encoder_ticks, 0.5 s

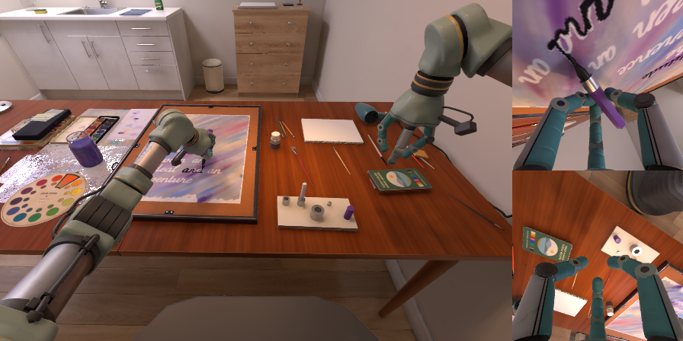R joints 103 48 -88 86 -128 128 85, 536 -325 980, 0 0 -100, 5 100 0, 34, tips 0 -25 146, 22 13 147, -22 13 147. L joints 61 16 -39 61 58 -79 -56, 773 173 813, 63 -14 -77, 23 97 0, 10, tips 0 20 146, 5 -8 143, -7 -8 143. Torso joints 267. Base. Head 0 42. Camera 110 -1 1309, 74 0 -67, 0 -100 0
3223,2597,1048,3021,594,3504,3018,34,0,-25,146,22,13,147,-22,13,147,2739,2231,1605,2737,2705,1146,1409,10,0,20,146,5,-8,143,-7,-8,143,267,0,0,2048,2048,2525

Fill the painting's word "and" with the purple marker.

3223,2597,1048,3021,594,3504,3018,34,0,-25,146,21,13,147,-21,13,147,2735,2240,1608,2748,2711,1142,1409,0,0,-3,133,-10,7,130,8,4,132,267,0,0,2048,2047,2525
